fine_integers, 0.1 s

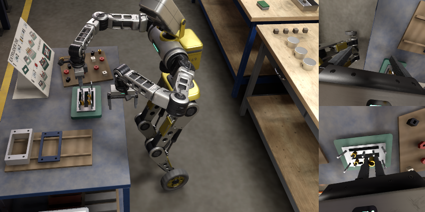R 515 -47 125, 0 0 -100, -8 -100 0, 16. L 360 242 181, 0 0 -100, 98 -21 0, 110. Base. Camera 646 1340 1320, -28 -65 -71, -94 34 6
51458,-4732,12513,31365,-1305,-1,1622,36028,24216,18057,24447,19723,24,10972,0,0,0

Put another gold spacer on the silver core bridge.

51809,-1975,11283,31407,-1307,90,0,36019,24207,18055,24442,19720,13,10973,-2,1,0
